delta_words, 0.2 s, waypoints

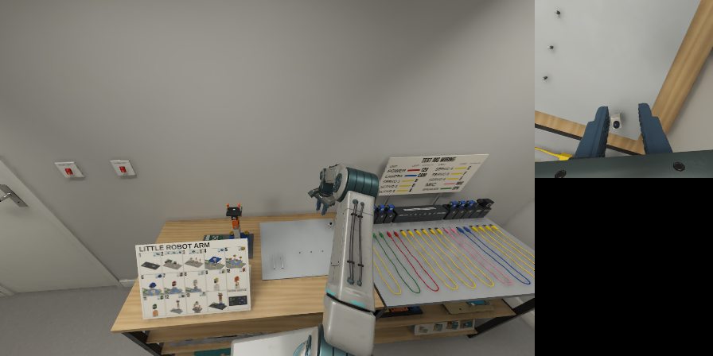R 289 693 689, 0 100 0, -48 0 88, 30. Base. Camera 857, 0 57 82, 100 0 0

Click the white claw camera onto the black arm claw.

R right 51 down 26 away 12 ccw 3 B500500500
